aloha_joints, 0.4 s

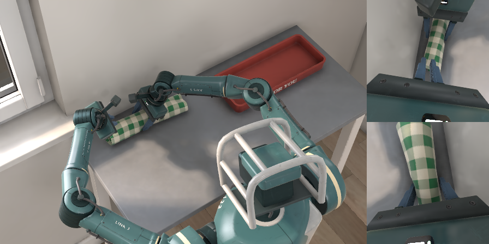R joints 102 5 -117 53 -57 54 -52, 634 14 24, 23 34 -91, 97 -2 24, 58. L joints 108 35 -110 74 -56 51 -69, 625 124 103, 33 -51 -80, -92 3 -39, 12. Torso joints 260. Base. Camera -471 592 1686, 49 -33 -80, -56 -83 1
[1.886, 0.607, -1.927, 1.295, -0.986, 0.886, -1.198, 0.11, 1.779, 0.094, -2.041, 0.926, -1.003, 0.947, -0.913, 0.53, 0.260, 0.000, 0.000, 0.000]

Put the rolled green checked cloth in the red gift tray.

[1.980, 0.820, -1.927, 1.450, -0.986, 0.979, -1.228, 0.11, 1.793, -0.119, -2.157, 0.721, -1.073, 1.139, -0.812, 0.53, 0.260, 0.000, 0.000, 0.000]
